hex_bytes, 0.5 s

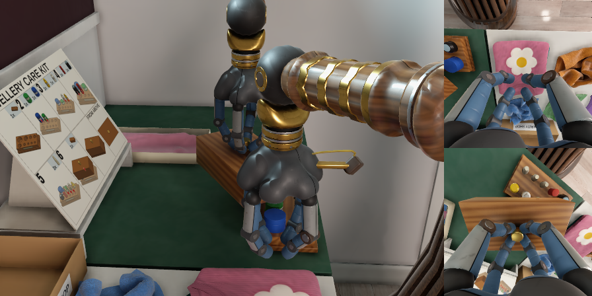R 46 469 982, -1 100 0, -29 -1 -96, 17, tips 0 -21 178, 18 0 178, -1 16 178, -18 0 178. L 86 488 649, 0 100 1, 67 0 -74, 27, tips 0 24 179, 24 0 179, 0 -23 179, -23 -1 179. Base. Camera 652, 0 44 90, 100 1 0

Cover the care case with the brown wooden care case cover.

9C88288018007FABA5FDA800800800800800800800800800800800800800800800800800800DBD800800800800800800800800800800800800800800800
